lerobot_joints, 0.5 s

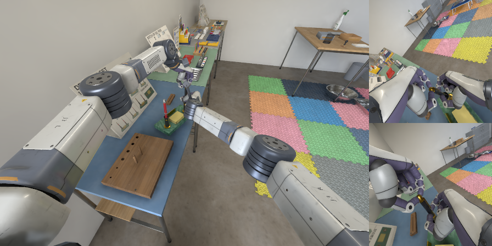R joints 70 -10 -82 38 1 -38 151, 800 154 897, 57 70 -44, 77 -63 0, 1, tips 17 34 106, 19 55 108, 7 45 62, -10 43 56, -22 42 50. L joints 90 11 -85 24 101 -59 -25, 797 149 956, -2 0 -100, -83 56 2, 2, tips 17 -34 107, 18 -58 109, 7 -43 68, -10 -40 61, -21 -39 55. Torso joints 635. Head 12 44. Camera 130 16 1351, 71 15 -69, 20 -98 0
{"right_j1.pos": 69.9, "right_j2.pos": -10.3, "right_j3.pos": -82.1, "right_j4.pos": 38.0, "right_j5.pos": 1.5, "right_j6.pos": -38.3, "right_j7.pos": 151.0, "right_grip.pos": 1, "right_thumb_x.pos": 17.2, "right_thumb_y.pos": 34.3, "right_thumb_z.pos": 106.1, "right_index_x.pos": 19.0, "right_index_y.pos": 55.5, "right_index_z.pos": 108.0, "right_middle_x.pos": 6.6, "right_middle_y.pos": 45.0, "right_middle_z.pos": 62.4, "right_ring_x.pos": -9.7, "right_ring_y.pos": 42.9, "right_ring_z.pos": 55.9, "right_little_x.pos": -21.7, "right_little_y.pos": 42.2, "right_little_z.pos": 50.3, "left_j1.pos": 90.4, "left_j2.pos": 11.4, "left_j3.pos": -84.9, "left_j4.pos": 24.3, "left_j5.pos": 100.5, "left_j6.pos": -59.4, "left_j7.pos": -24.8, "left_grip.pos": 2, "left_thumb_x.pos": 17.4, "left_thumb_y.pos": -33.5, "left_thumb_z.pos": 106.7, "left_index_x.pos": 18.4, "left_index_y.pos": -57.5, "left_index_z.pos": 108.9, "left_middle_x.pos": 6.5, "left_middle_y.pos": -43.1, "left_middle_z.pos": 68.2, "left_ring_x.pos": -9.5, "left_ring_y.pos": -39.7, "left_ring_z.pos": 60.7, "left_little_x.pos": -21.0, "left_little_y.pos": -38.9, "left_little_z.pos": 54.5, "t1.pos": 635.4, "pan.pos": 11.8, "tilt.pos": 43.7}

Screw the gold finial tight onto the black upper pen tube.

{"right_j1.pos": 70.0, "right_j2.pos": -10.2, "right_j3.pos": -82.0, "right_j4.pos": 38.1, "right_j5.pos": 1.7, "right_j6.pos": -38.2, "right_j7.pos": 150.7, "right_grip.pos": 0, "right_thumb_x.pos": 18.7, "right_thumb_y.pos": 49.3, "right_thumb_z.pos": 98.1, "right_index_x.pos": 21.5, "right_index_y.pos": 40.5, "right_index_z.pos": 98.5, "right_middle_x.pos": 6.6, "right_middle_y.pos": 45.0, "right_middle_z.pos": 62.3, "right_ring_x.pos": -10.1, "right_ring_y.pos": 43.3, "right_ring_z.pos": 55.6, "right_little_x.pos": -22.0, "right_little_y.pos": 42.2, "right_little_z.pos": 49.9, "left_j1.pos": 95.0, "left_j2.pos": 15.1, "left_j3.pos": -100.0, "left_j4.pos": 40.6, "left_j5.pos": 87.1, "left_j6.pos": -54.7, "left_j7.pos": 22.2, "left_grip.pos": 10, "left_thumb_x.pos": 17.3, "left_thumb_y.pos": -29.8, "left_thumb_z.pos": 106.0, "left_index_x.pos": 17.7, "left_index_y.pos": -63.7, "left_index_z.pos": 108.0, "left_middle_x.pos": 6.5, "left_middle_y.pos": -43.1, "left_middle_z.pos": 73.8, "left_ring_x.pos": -9.5, "left_ring_y.pos": -40.7, "left_ring_z.pos": 64.6, "left_little_x.pos": -21.2, "left_little_y.pos": -38.9, "left_little_z.pos": 57.2, "t1.pos": 634.2, "pan.pos": 11.8, "tilt.pos": 43.7}
